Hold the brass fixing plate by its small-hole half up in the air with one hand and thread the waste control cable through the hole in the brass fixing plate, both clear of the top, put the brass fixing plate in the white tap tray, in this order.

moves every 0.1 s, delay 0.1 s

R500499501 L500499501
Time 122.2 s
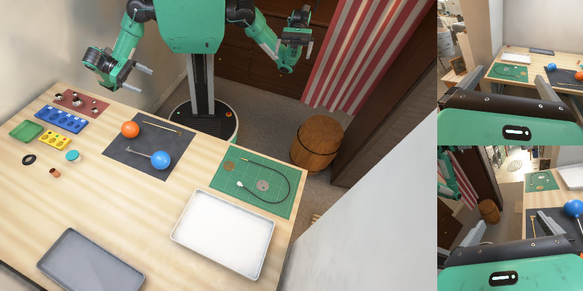C554 R427659445591537480477503403110e352710511 L572633452470518406406510532110e601705545

R499497501 L500497501
R499493501e500494500 L499493501e500494500
R499487501e501488501 L499487501e499488500
R500481501e501482501 L500481502e499482501
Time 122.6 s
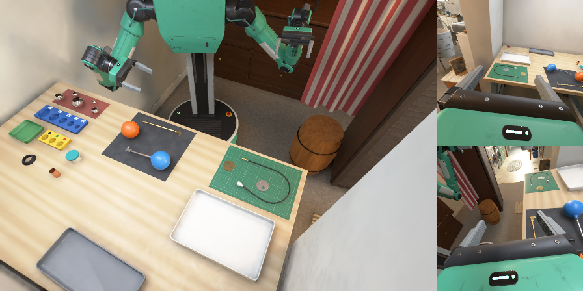C554 R427657445591537480477503403110e352709510 L572631452470518406406510532110e602704545

R500477501e500478499 L500476502e502477499
R500472501e499475496 L500472501e505473497
R499473501e499476497 L499473501e504474497
R499477501e500478499 L499477501e501478499
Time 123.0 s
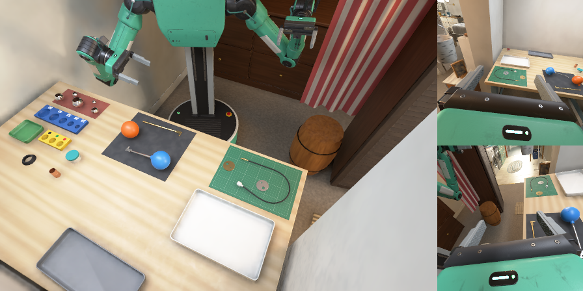C554 R427647445591537480477503403110e352699510 L573621452471518406406510532110e603694545

R499479502e500480500 L499479502e500480500
R500479502e500480500 L500478502e501479500
R500480501e500480500 L500479501e500480500
R500480501e501480500 L500480501e499480500
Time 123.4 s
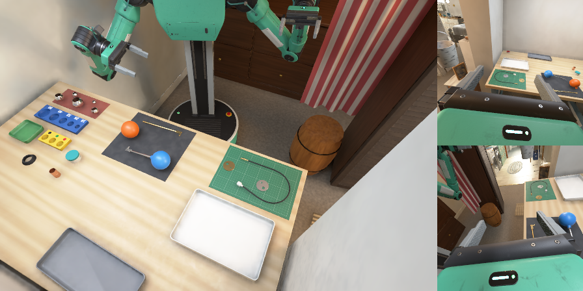C554 R427638445591537480477503403110e352690509 L573611452471518406406510532110e603685544

R499479501e501480500 L499479501e499480500
R499477501e500478499 L499477501e500478500
R499477501e500478499 L499477502e500478500
R500478501e500479500 L500478502e500479500
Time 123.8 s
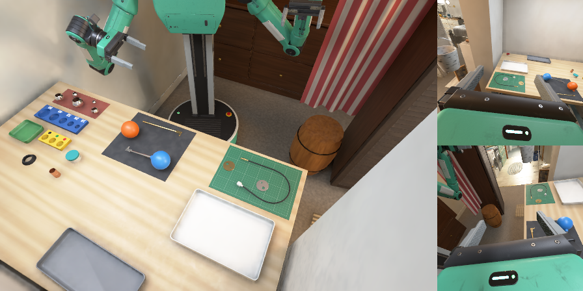C554 R427628445591537480477503403110e352681509 L573602452471518406406510532110e603676544

R500479502e500480500 L500479501e500480500
R500480502e500480500 L499480501e500480500
R499481501e501481501 L499481501e499481501
R499485501e502483504 L499485502e494485504
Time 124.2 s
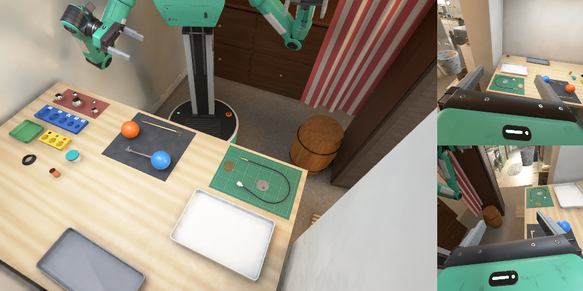C554 R427620445591537480477503403110e352672509 L572594452471518406406510532110e603667544

R499491501e502489504 L500491502e495491503
hold
hold
hold
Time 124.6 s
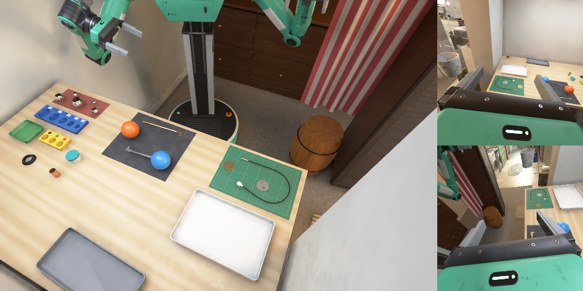C554 R427617445591537480477503403110e352667511 L573591452471518406406510532110e601663546

hold
hold
B502502500
B509507500
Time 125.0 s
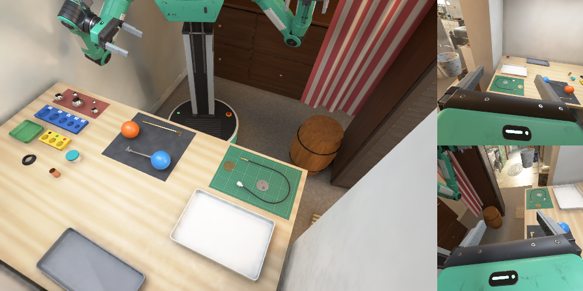C554 R427617445591537480477503403110e352667511 L573591452471518406406510532110e601663545

B519516500
L502501497 B530525500
B538532500
B544536500
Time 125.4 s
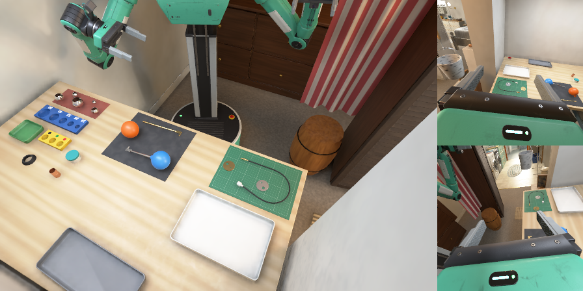C554 R434617435591537480477503403110e358667503 L579590443471518406406510531110e607663538

B547539500
B547539500
R499499503 B544537499
B540533499
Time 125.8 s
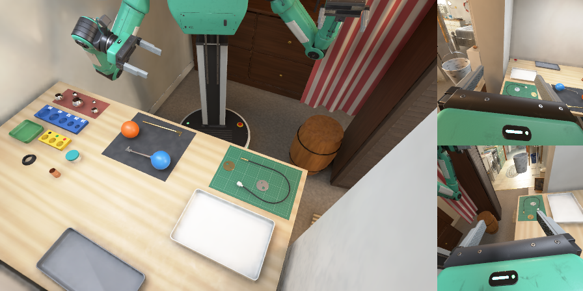C554 R451617414591537480477503403110e374667483 L596591421470518406406510532110e623663517

B533527500
B524520501
B513511500
hold
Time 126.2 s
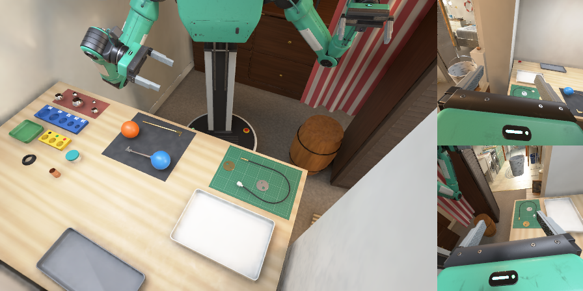C554 R461617400591537480477503403110e385667468 L607591408470518406406510532110e634663503

hold
hold
hold
hold
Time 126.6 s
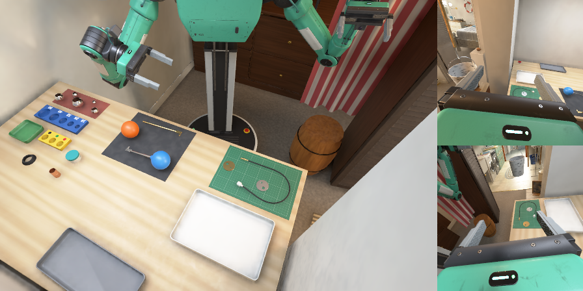C554 R460617402591537480477503403110e386667467 L606590409470518406406510532110e635663501

hold
hold
hold
hold
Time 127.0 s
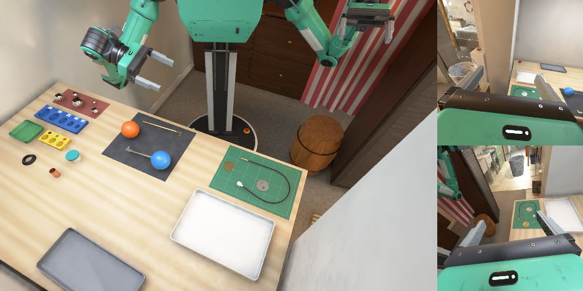C554 R461617401591537480477503403110e386667467 L606591408470518406406510532110e635663501

hold
R501500500499498500500 L495504499500503498500
R502501499497496499500 L489509497500506495500
R503503496494494499500 L480517495499511492500
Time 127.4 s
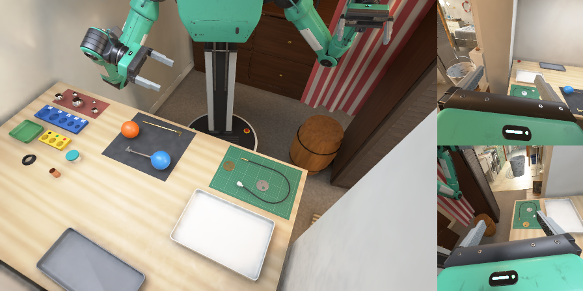C554 R461617401591537481479502402110e386667467 L605592408468519407407512534110e635663502

R505504495491491499460 L472525492499516488460
R506505494489488498460 L465533490499521485460
R507506492488487498460 L461537489499524483460
R507506491487486498460 L459539488499525482500
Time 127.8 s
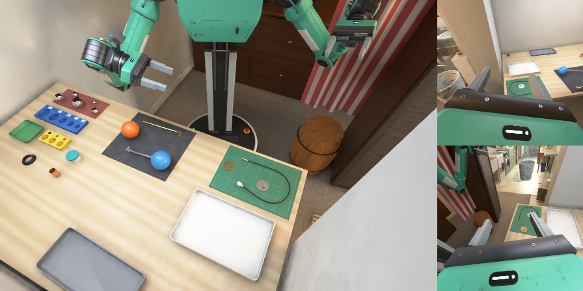C554 R463619398594532490494489401073e390669464 L592604403449525418423529556072e634664503

R507506492487486498466 L459540489499525481500
R506506493488487498500 L460540489498525481500
R506507493488487498500 L461540490499525482500
R506507492487486498500 L461540490499525482500e513483466
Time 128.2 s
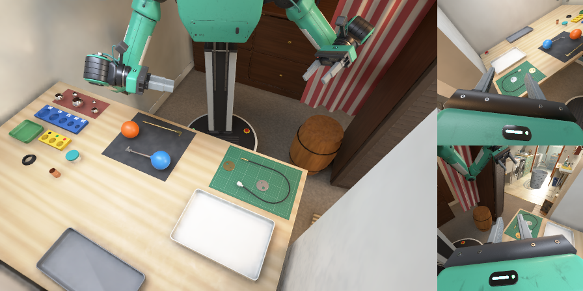C554 R466622394596529504513470405030e395669459 L574622398432540439459547578064e638660499

R507507492487486498500 L462541489499525481500e508485459
R506507492488487499500 L463541489499525481500e502488453
R506507493488487498500e505491483 L464540489499525481500e494493449
R506507493487486498500e498487484 L464540489499525481500e485499447
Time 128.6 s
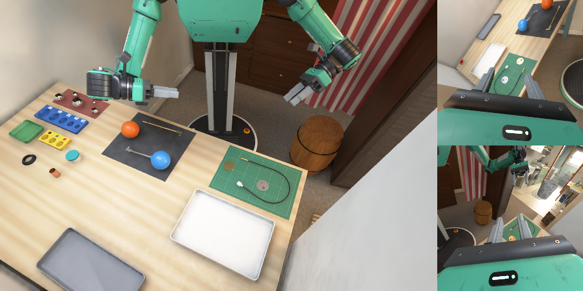C554 R470626390594529519531453417030e400667452 L558641393427560466504554584064e641654483

R505507492487486498500e494484483 L464539489498525481500e477502446
R504507492487487498500e495483482 L464539488498525482500e471504447
R505507493488487498500e495482482 L465539488499524482500e467503449
R506507493488487499500e493479481 L466539488499524481500e463501451
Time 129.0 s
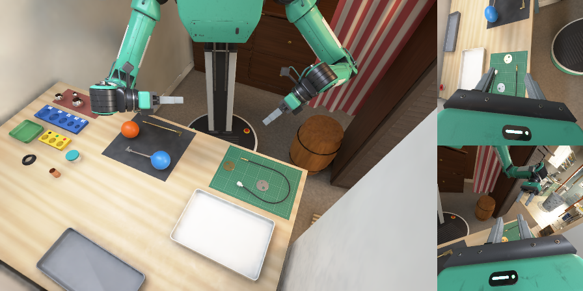C554 R472629386590530532544437436030e399661445 L542659387438578490548548573064e632655461

R505507492487487499500e492476481 L467539488498524481500e461500453
R505507492487486498500e493475480 L467539487498524482500e458498456
R505508492487486498500e500478480 L468539486498524482500e455496458
R505508492487487498500e503478481 L468538486498524482500e452494460
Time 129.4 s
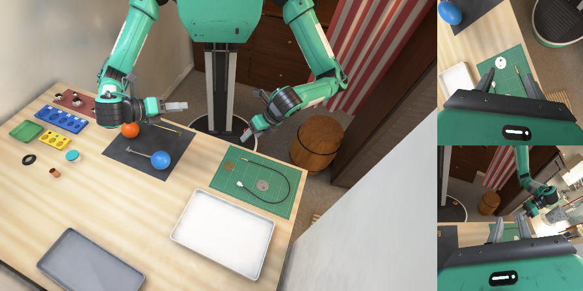C554 R475633382582535545554426459030e396652437 L528676381461592507582531548064e616655441

R506508492488487498500e502476481 L469537486498524482500e451492464
R505507493489488499500e503477482 L472533488499522483500
R504506493490490499500e507484484 L476528489499518486500
R504503496492493499500e507489488 L483519492498513490500
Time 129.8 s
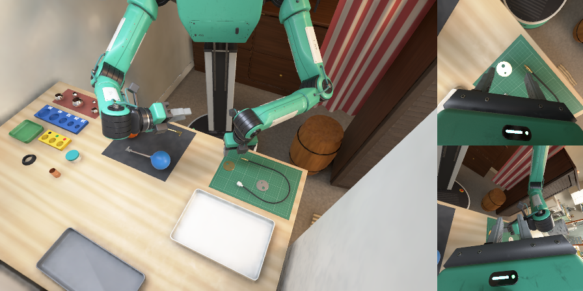C554 R477637378574542553557420483030e396642430 L515692375490598515599507515064e596652426

R503502498495495500500e504491492 L490512496499508494500
L496505499499504498500
hold
hold
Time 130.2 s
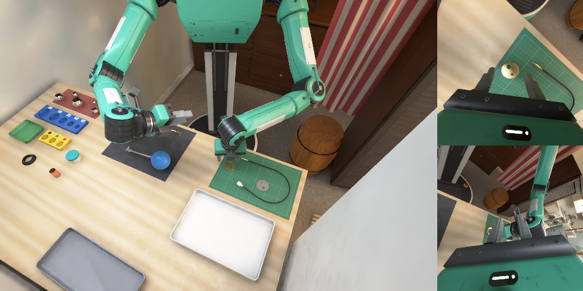C554 R477638376571544555558419491030e397639427 L511697373500599514600500504064e586650421

hold
L500499501
hold
R501499502 L500498502
hold
R501498502
hold
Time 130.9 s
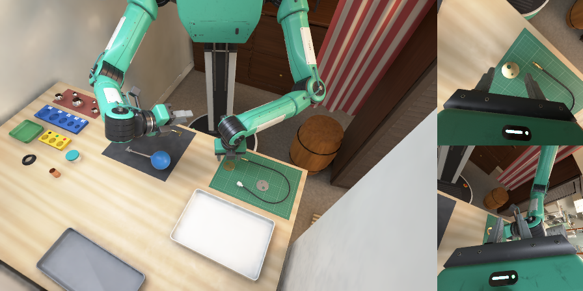C554 R477638377571545555558419491030e397639427 L511697373499599514600500505064e587650421

hold
hold
L501502501
L501507501
L502513500
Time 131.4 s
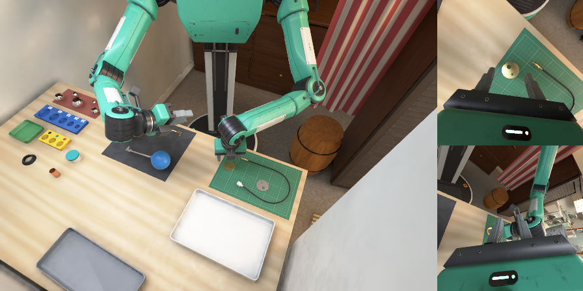C554 R477638377571544555558419491030e397639427 L511697373499599514600500505064e587650421

L502518500
L502518501
L501515501
L501511501
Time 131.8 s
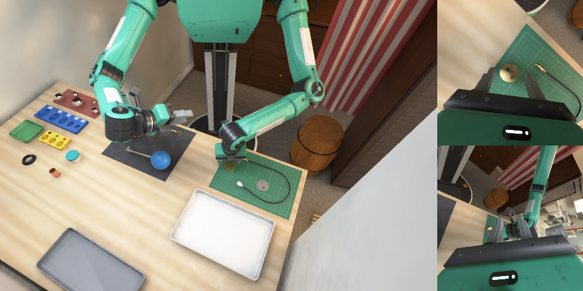C554 R477638377571545555558419491030e397639427 L512704373499599514600500505064e586652422

L500508502
L501505502
L500502501
hold
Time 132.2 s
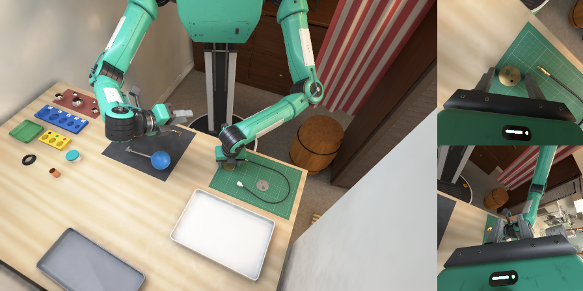C554 R477637377571545555558419491030e397639427 L512708373499599514600500505064e586653423

L501503501500499500460
L501502502500499500460
L500502502500500501460
L500502502500500501490
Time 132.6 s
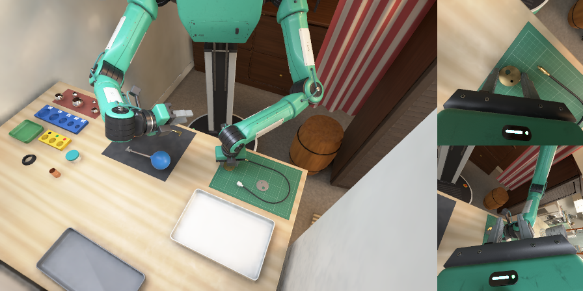C554 R477638377571545555558419491030e397639427 L512708373500599513600499505047e586653423

L500502502500500500490
L500499502501500500490
L500494502
L500485501500501501500
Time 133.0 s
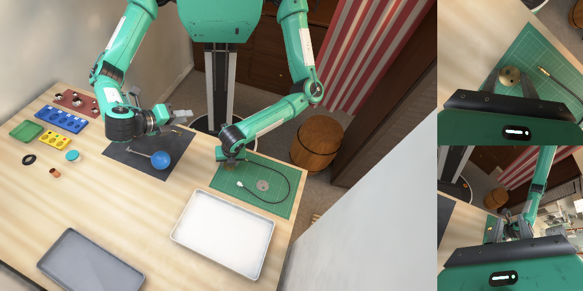C554 R477638377571544555558419491030e397639427 L512708373500599514600500505047e586653423

L499476502499502502500e502495498
L496468506499504505500e504495498
L492463510499507508500e507495498
L488459514498512512500e510496499
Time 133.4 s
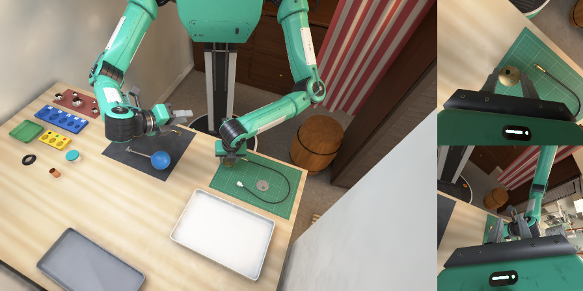C554 R477637377571544555558419491030e397639427 L511699374496599513600504502047e588651423

L484456518498515515500e510497501
L482454520498516517500e509497502
R501500502 L482453521498517518500e507498501
R503502503 L482454521497517518500e504499501
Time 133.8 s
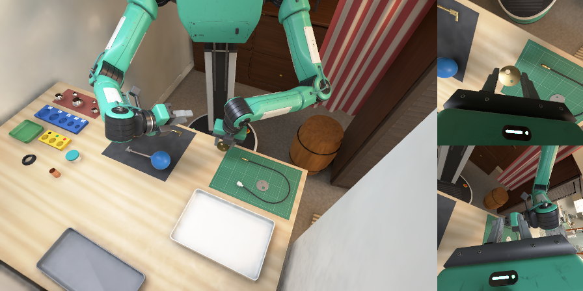C554 R477637377571544555558419491030e397639427 L504680381478597513595524482047e593650423

R505504505 L482454521497516518500
R509509508 L483457520498515517500
R513515511 L486463517499514514500
R516518513 L490473512499510510500
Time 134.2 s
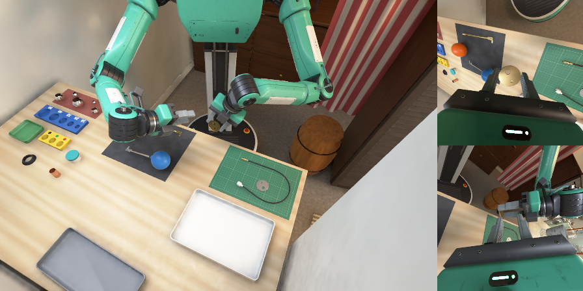C554 R480640378571545555558419491030e398640428 L497661389457589517579546459047e594649423

R515517513 L494483508499506507500
R511513510 L498492505
R507507506 L500497503
R504503504
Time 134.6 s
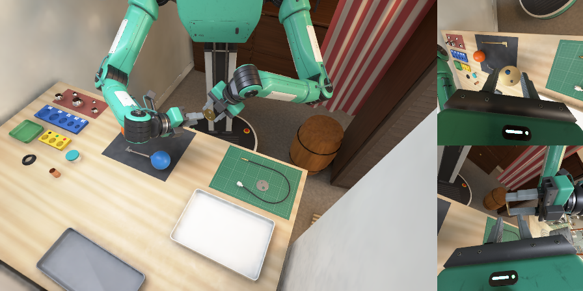C554 R485647383571544555558419491030e399645430 L493653393450584520568553450047e594649423

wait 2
R500499501
hold
R502500503500501500500
R504501507
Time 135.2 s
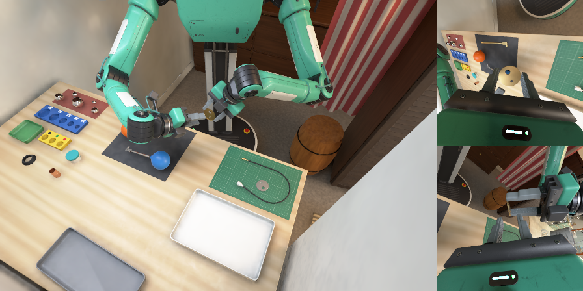C554 R486648384571544555558419491030e399646431 L493653393450584520569553451047e594649423

R508504511500502500500
R511506513501503500500
R512506512
R511506510500501500500
